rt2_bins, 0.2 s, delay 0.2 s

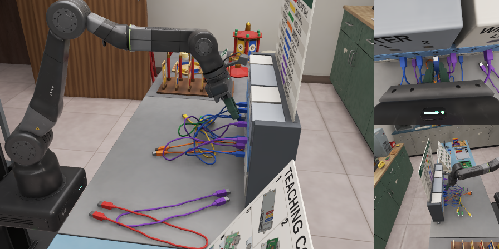R 711 42 142, 45 0 -89, -1 -100 0, 13. Base. Camera 699 -855 591, -13 87 -48, 99 14 0

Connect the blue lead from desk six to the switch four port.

0 132 128 128 128 128 128 255 128 128 128
